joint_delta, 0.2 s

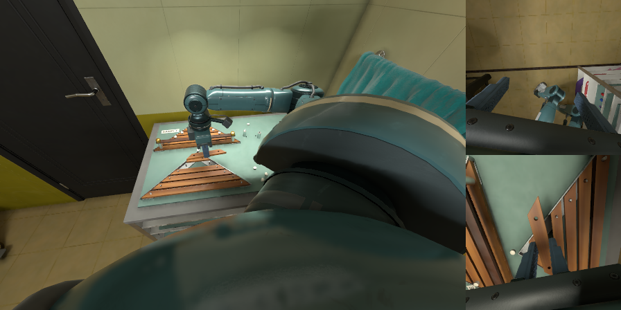R joints 54 65 -59 114 76 -94 -8, 403 -304 81, 0 0 -100, -79 61 0, 20. L joints 98 97 -78 121 -81 107 -123, 302 435 238, 1 0 -100, 52 -85 0, 110. Torso joints 266. Base. Head -51 48. Camera 79 -61 503, 42 -52 -75, -78 -63 0

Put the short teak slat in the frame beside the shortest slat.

R515431473455471497564480 B500500500
